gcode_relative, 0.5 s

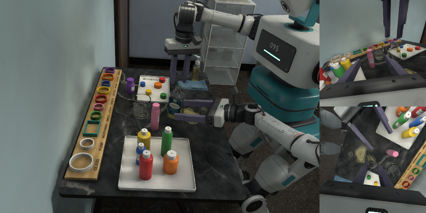R 473 -103 191, 2 0 -100, 100 2 2, 39. L 487 6 121, 75 -62 -24, -64 -77 -1, 93. Base. Camera 848 784 710, -27 -78 -56, -96 28 7

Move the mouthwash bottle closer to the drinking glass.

T1 G91 G1 X-4.5 Y-3.2 Z0.4 A-0.4 B0.1 C0.5 S38.8
